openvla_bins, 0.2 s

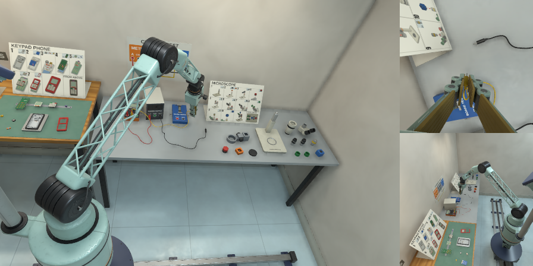R -45 -140 1755, -5 53 84, -43 75 -50, 10. Base. Camera 1940, 17 -71 -69

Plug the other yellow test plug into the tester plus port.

110 126 123 135 119 167 0 128 128 128
